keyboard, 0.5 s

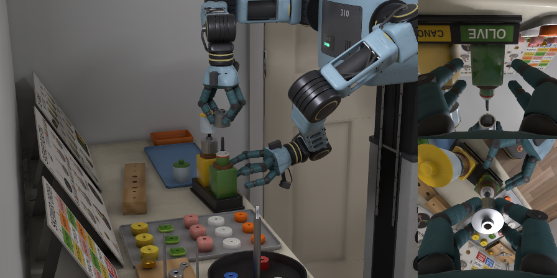R 24 465 1656, 0 100 0, 90 0 -44, 16, tips 20 -15 129, 19 17 130, -19 18 131, -19 -17 130. L 72 619 1676, -91 22 -35, 36 0 -93, 66, tips 18 41 131, 19 -41 131, -19 -41 131, -19 41 131. Base. Camera 1521, -1 30 95, 100 2 0

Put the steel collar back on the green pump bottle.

R> f39 x15 L> a20 f5 s8
